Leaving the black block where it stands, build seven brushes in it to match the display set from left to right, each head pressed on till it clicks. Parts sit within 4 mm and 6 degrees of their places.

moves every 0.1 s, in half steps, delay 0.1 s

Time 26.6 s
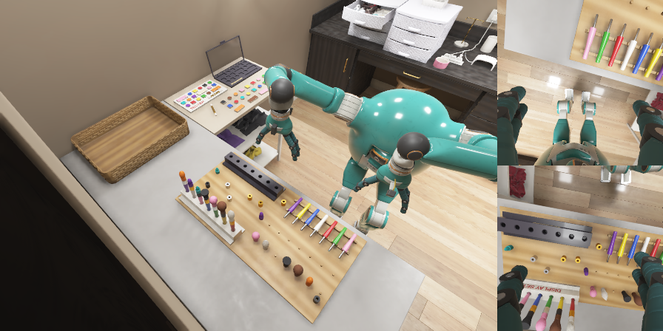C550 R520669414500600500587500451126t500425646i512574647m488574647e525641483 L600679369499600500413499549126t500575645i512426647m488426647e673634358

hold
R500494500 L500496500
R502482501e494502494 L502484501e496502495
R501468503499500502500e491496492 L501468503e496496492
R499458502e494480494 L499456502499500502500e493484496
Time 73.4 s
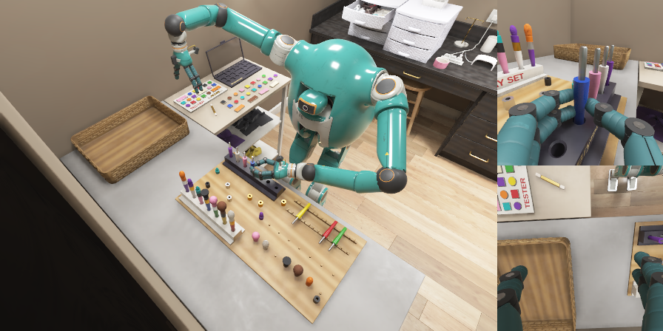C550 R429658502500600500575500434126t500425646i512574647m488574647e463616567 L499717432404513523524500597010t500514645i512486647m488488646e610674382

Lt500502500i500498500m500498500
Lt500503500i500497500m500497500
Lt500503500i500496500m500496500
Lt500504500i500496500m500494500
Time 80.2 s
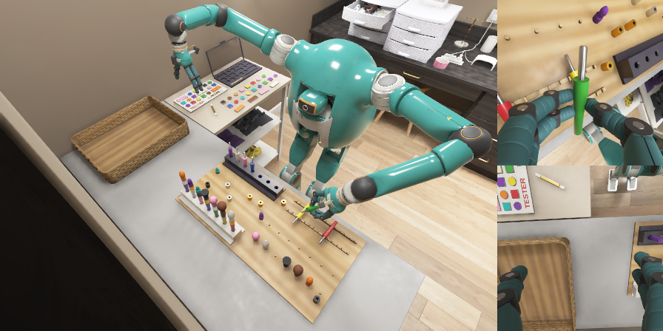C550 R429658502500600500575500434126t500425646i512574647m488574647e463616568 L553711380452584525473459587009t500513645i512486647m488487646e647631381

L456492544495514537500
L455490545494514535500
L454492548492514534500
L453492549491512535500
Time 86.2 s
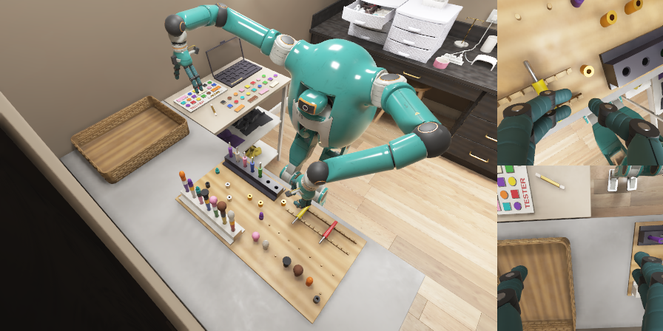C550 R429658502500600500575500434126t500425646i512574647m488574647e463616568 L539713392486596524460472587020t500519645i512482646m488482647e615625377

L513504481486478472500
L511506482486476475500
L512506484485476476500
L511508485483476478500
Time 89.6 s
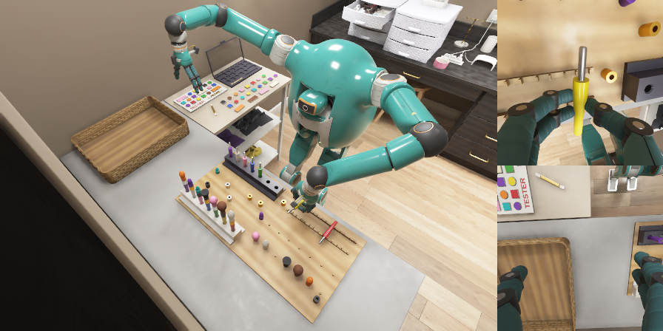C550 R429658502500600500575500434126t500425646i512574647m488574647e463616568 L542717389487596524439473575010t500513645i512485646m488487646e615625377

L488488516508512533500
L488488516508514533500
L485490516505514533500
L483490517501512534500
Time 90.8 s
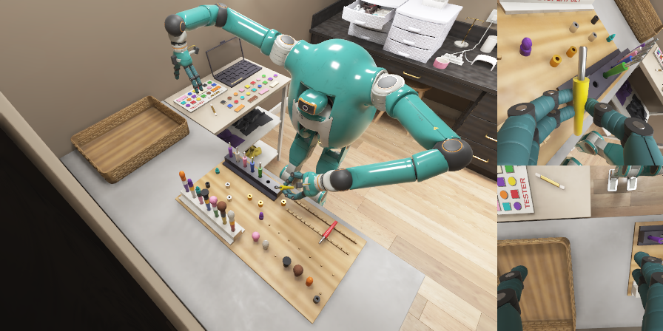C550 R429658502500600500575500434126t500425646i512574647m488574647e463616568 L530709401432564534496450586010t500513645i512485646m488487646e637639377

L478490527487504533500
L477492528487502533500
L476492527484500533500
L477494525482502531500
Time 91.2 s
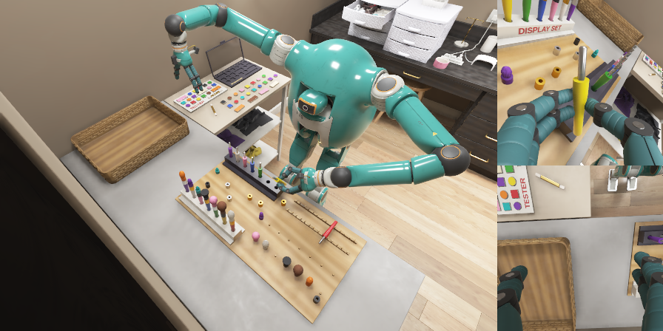C550 R429658502500600500575500434126t500425646i512574647m488574647e463616568 L525707407418549531510460591010t500513645i512485646m488487646e639646378

L477492528480504531500
L479496524481502530500
L477496525481502530500
L477502525481502530500
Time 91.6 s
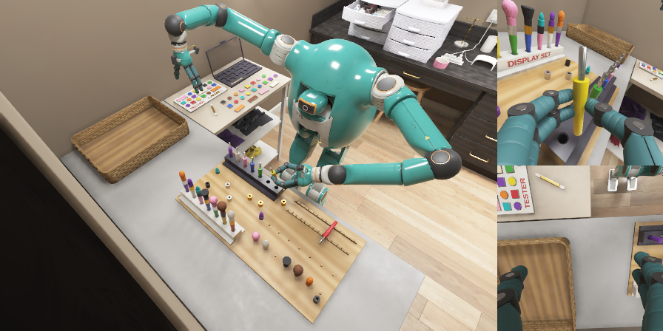C550 R429658502500600500575500434126t500425646i512574647m488574647e463616568 L520705413409532526520478595010t500513645i512485646m488487646e635649377

L479508521481502530500
L485520516480500526500
L492520509485500519500
L498510504
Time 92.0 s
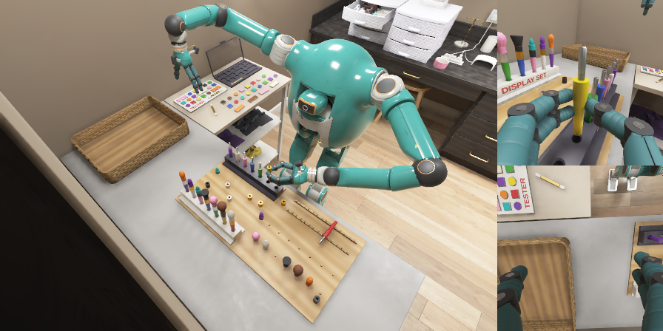C550 R429658502500600500575500434126t500425646i512574647m488574647e463616568 L515706417404515524524497597010t500513645i512485646m488487646e630659378

hold
hold
hold
L500506500499500498500
L500510500497500497500
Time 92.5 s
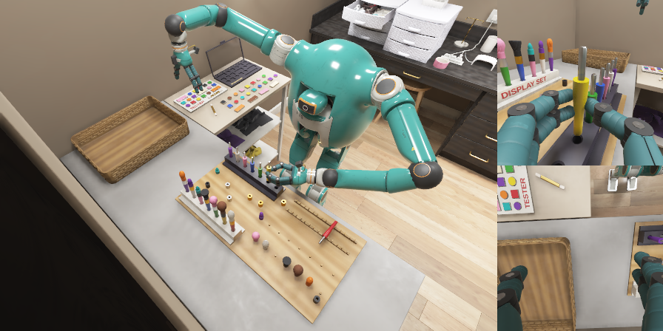C550 R429658502500600500575500434126t500425646i512574647m488574647e463616568 L515708418404512524524500597010t500513645i512485646m488487646e630662378

L500516500
L500520500
L500526500
L500530500
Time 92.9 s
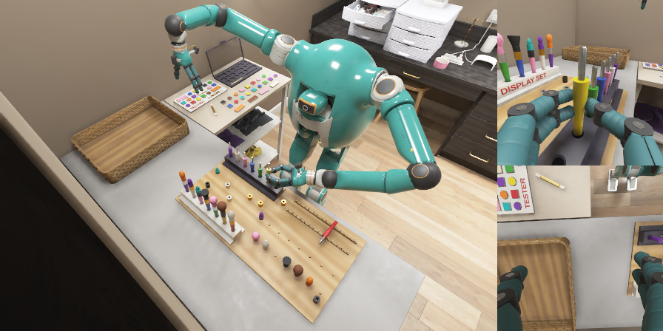C550 R429658502500600500575500434126t500425646i512574647m488574647e463616568 L515711418404514523524501597010t500513645i512485646m488487646e629663378

L500530500
L501522502t500485493i500513495m500512495
L500512500t500495498i500505499m500504499
L500504500t500501500i500499500m500499500
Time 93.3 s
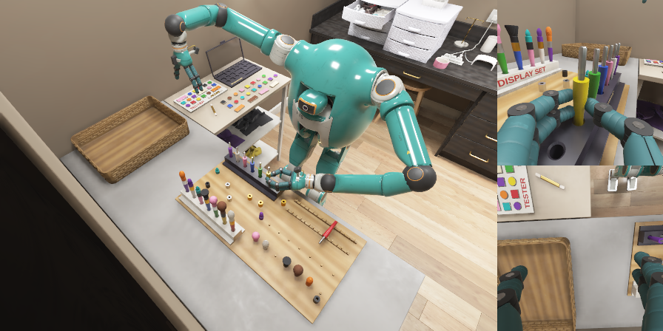C550 R429658502500600500575500434126t500425646i512574647m488574647e463616568 L515717418404514523524501597010t500513645i512485646m488487646e628667379

Lt500502500i500498500m500498500
Lt500503500i500497500m500497500
Lt500504500i500496500m500496500
Lt500505500m500496500
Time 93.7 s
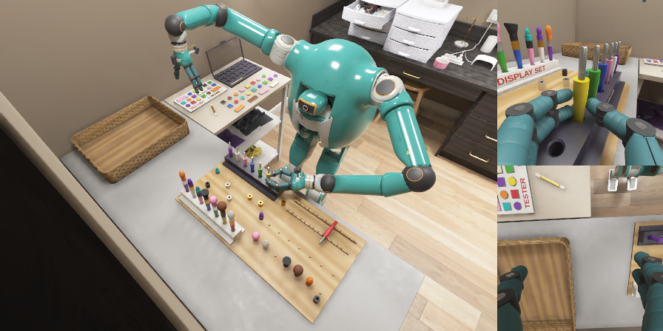C550 R429658502500600500575500434126t500425646i512574647m488574647e463616568 L515717418404514523524501597015t500516645i512483647m488485647e628668379

Li500498500
L509496498m500498500
L535486491500500497500
L552476483503500492500
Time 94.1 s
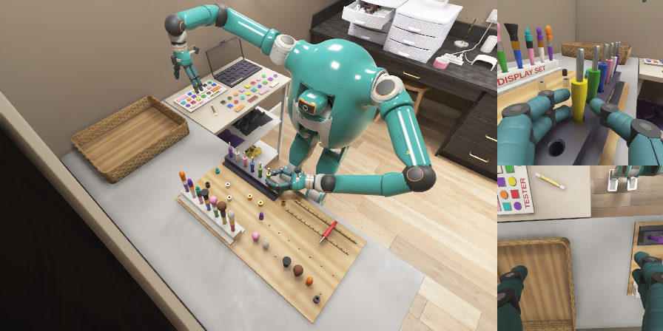C550 R429658502500600500575500434126t500425646i512574647m488574647e463616568 L515717418404514523524501597023t500520645i512480647m488481647e629667379

L548472476508498479500
L539476471512498468500t500499500i500502500m500501500
L533486465512496465500t500493498i500506498m500505498
L532496461512494465500t500499500i500502500m500501500
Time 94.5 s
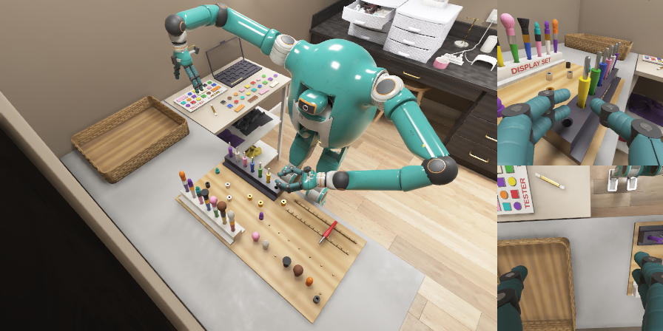C550 R429658502500600500575500434126t500425646i512574647m488574647e463616568 L526712413406527523522492597023t500521645i512480647m488480647e639655378

L534498460512494465500
L535500458512494465500t500502501m500499501
L534502460513492467500
L534502460513492467500
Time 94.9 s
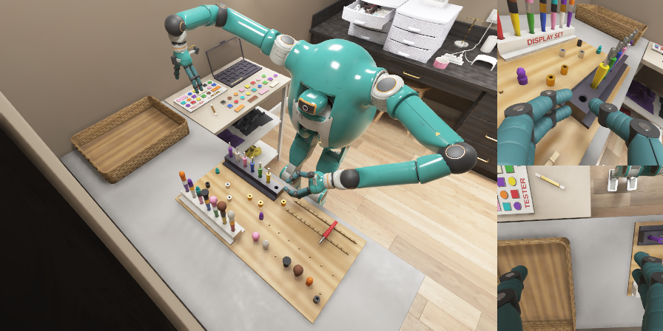C550 R429658502500600500575500434126t500425646i512574647m488574647e463616568 L534712404415548523513479597020t500519645i512482647m488482646e645643379

L535502458512492465500
L532500458512490465500
L531502459512490465500
L531504462512490465500
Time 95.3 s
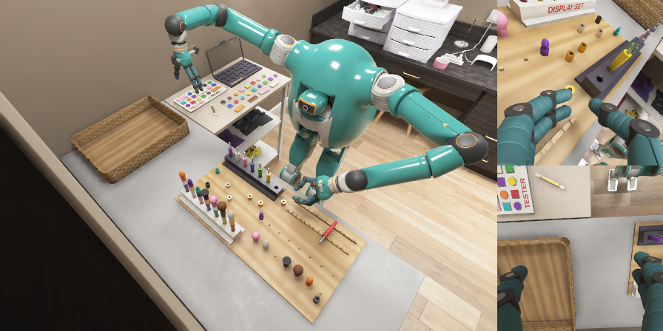C550 R429658502500600500575500434126t500425646i512574647m488574647e463616568 L542713395429566523500467594020t500519645i512482647m488482647e647635380

L531502462509488465500
L529502464506488465500
L528502465505486466500
L526504466505486466500
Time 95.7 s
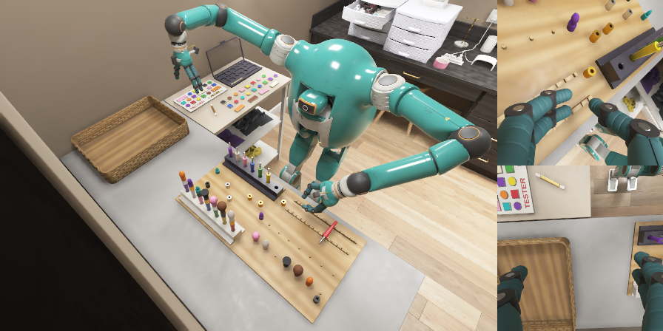C550 R429658502500600500575500434126t500425646i512574647m488574647e463616568 L549714387446581523482462591020t500519645i512482647m488482647e645630380

L525504468504486465500
L523502472501484465500
L523502472498482467500
L522502473496482469500
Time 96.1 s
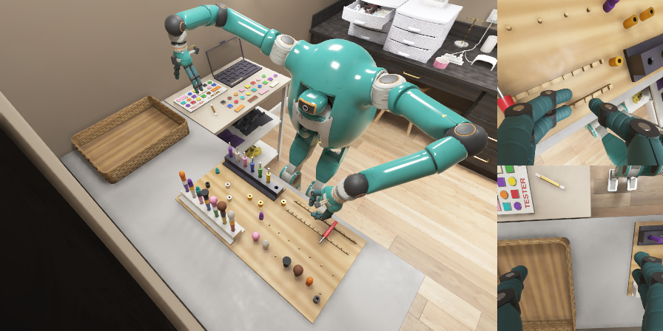C550 R429658502500600500575500434126t500425646i512574647m488574647e463616568 L555715380467592520462467587020t500519645i512482647m488482647e640627379

L522504473495482467500
L520504472492482467500
L520504474491480468500
L520504474491480471500
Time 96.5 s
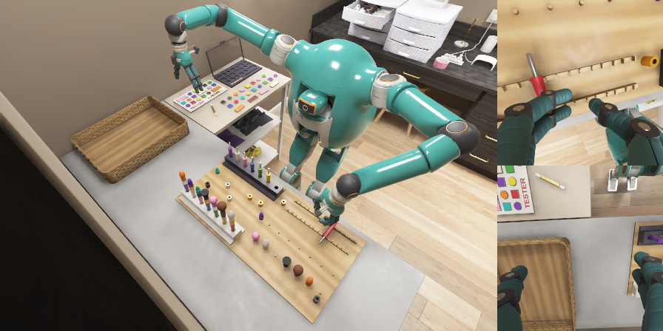C550 R429658502500600500575500434126t500425646i512574647m488574647e463616568 L560716373488598513444482581020t500519645i512482647m488482647e633624378

L520506474491480471500e460492497
L519506476491480471500e456490499
L518512479490482474500
L515514481490486480500
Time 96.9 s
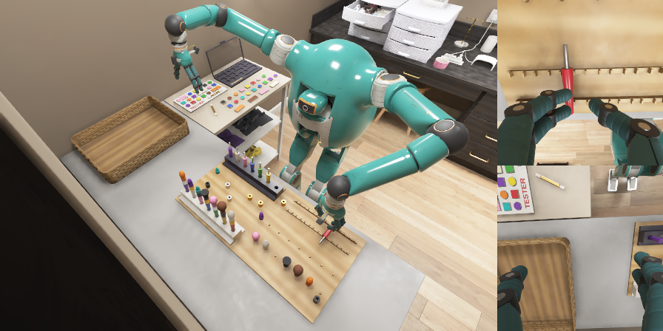C550 R429658502500600500575500434126t500425646i512574647m488574647e463616567 L565717367508599506430502571020t500519645i512482647m488482647e624623378

L509510489
hold
hold
hold
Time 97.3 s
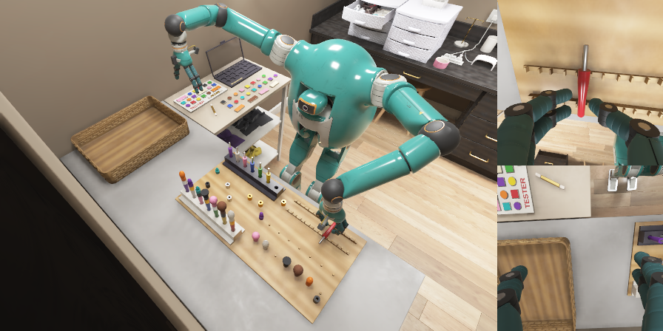C550 R429658502500600500575500434126t500425646i512574647m488574647e463616568 L568719365517599502426511566020t500519645i512482647m488482647e620623378

hold
L500522500
L500542500500500497500
L501542502
L500530500t500496500i500505500m500504500
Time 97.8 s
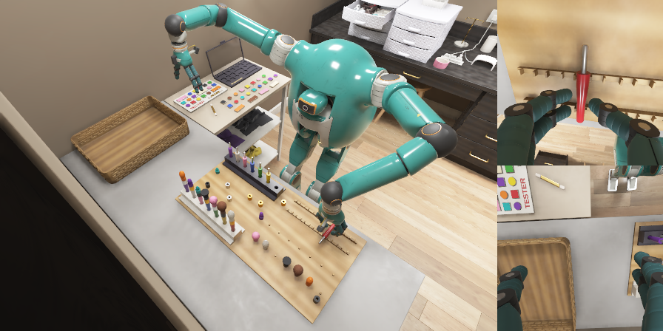C550 R429658502500600500575500434126t500425646i512574647m488574647e463616568 L568724365518598503426512566020t500519645i512482647m488482647e618626377

L500518500t500495500m500505500
Lt500495500i500506500m500505500
Lt500495500i500501499m500505500
L498502501t500501500i500500499m500505500
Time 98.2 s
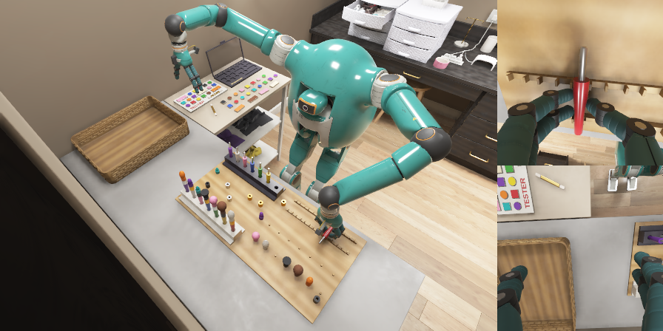C550 R429658502500600500575500434126t500425646i512574647m488574647e463616568 L568728365518598502426512566013t500516646i512485648m488486647e617628377

Lt500495498i500507498m500504499
Lt500487494i500514495m500510495
L498496501500500503500t500480490i500519493m500516492
L495478507502502506500t500479489i500519492m500516492
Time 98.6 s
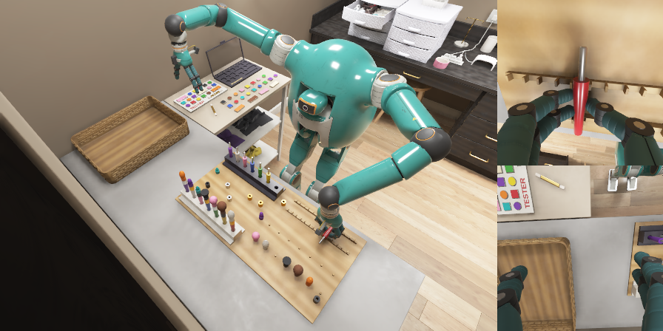C550 R429658502500600500575500434126t500425646i512574647m488574647e463616567 L568728365518598502426512566012t500515645i512485647m488487647e617628377

L486460512505504512500t500480490
L485464516509510519500
L485476516512514526500
L485484519514516531500
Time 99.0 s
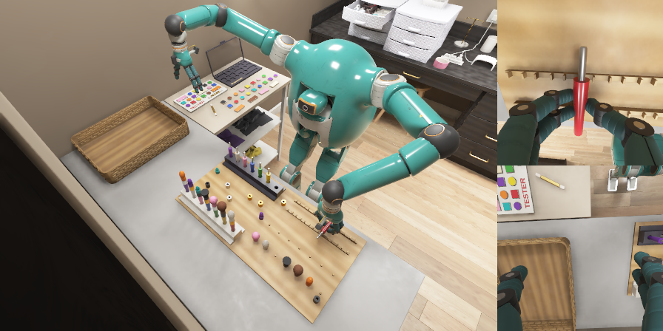C550 R429658502500600500575500434126t500425646i512574647m488574647e463616568 L565722367509599505428503569009t500514645i512486647m488488646e622625377

L483486517511516530500
L483488520509516532500
L480486523508518533500
L480488523505518533500
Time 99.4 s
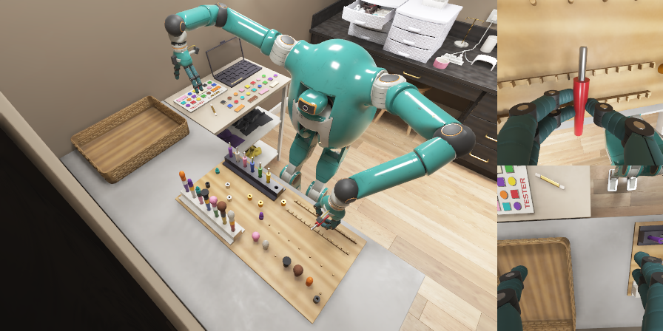C550 R429658502500600500575500434126t500425646i512574647m488574647e463616568 L561718372487598514439481577009t500514645i512486647m488488646e633626378

L480488523504516531500e532502506
L479488524501516531500e531500508
L477488525498518534500
L476488527496518535500
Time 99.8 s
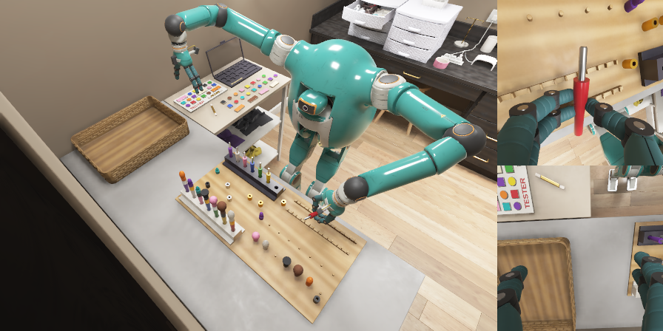C550 R429658502500600500575500434126t500425646i512574647m488574647e463616568 L556716377466592519457467584009t500514645i512486647m488488646e640627379

L475492530495516534500
L474488528492516531500
L473488529490516531500
L471488531488514532500
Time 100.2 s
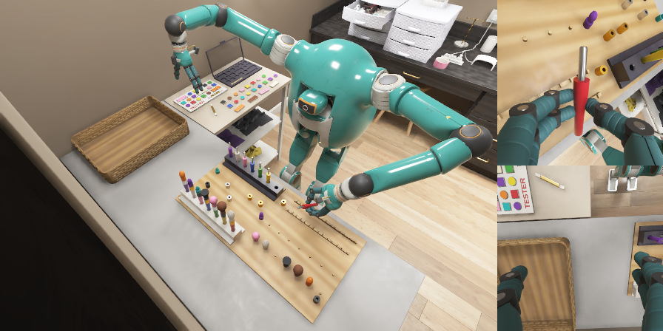C550 R429658502500600500575500434126t500425646i512574647m488574647e463616568 L550713383447582521477462590009t500514645i512486647m488488646e646630381

L472490532487512533500
L471488534487512533500
L470488532487512533500
L468488533487510533500
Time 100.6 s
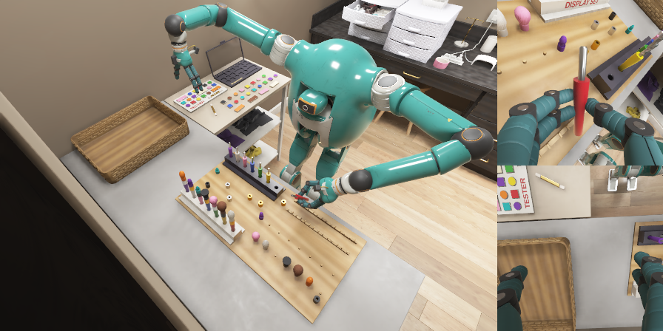C550 R429658502500600500575500434126t500425646i512574647m488574647e463616568 L543710390430569520496468595009t500514645i512486647m488488646e649633381

L468490536487508533500
L468490536487508533500
L469490535487508533500
L468490536488506535500e479528492
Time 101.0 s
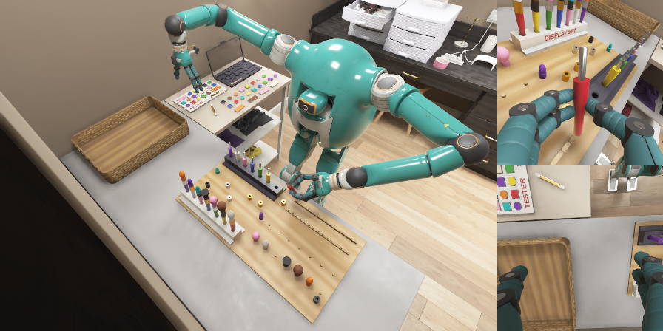C550 R429658502500600500575500434126t500425646i512574647m488574647e463616568 L536707398416552519509479597009t500514645i512486647m488488646e648637380

L467492535488506535500
L467494535489506536500
L465498533491506535500
L471512528492508531500
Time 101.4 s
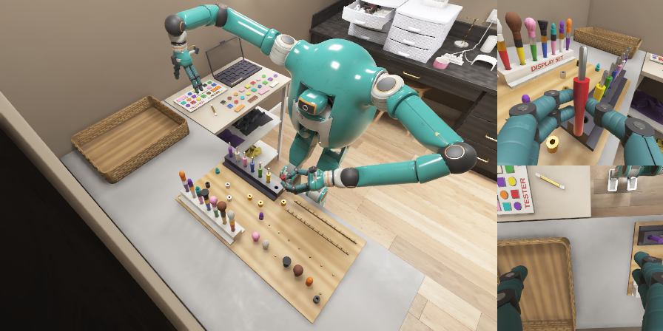C550 R429658502500600500575500434126t500425646i512574647m488574647e463616568 L528704406406529519518492598009t500514645i512486647m488488646e643646379

L479522521493508525500
L489516512495506515500
hold
L500502500
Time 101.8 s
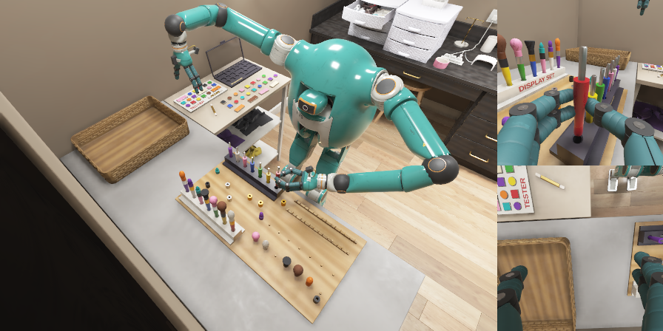C550 R429658502500600500575500434126t500425646i512574647m488574647e463616568 L524707411404513524524501597009t500514645i512486647m488488646e638656378

hold
hold
hold
L500506500
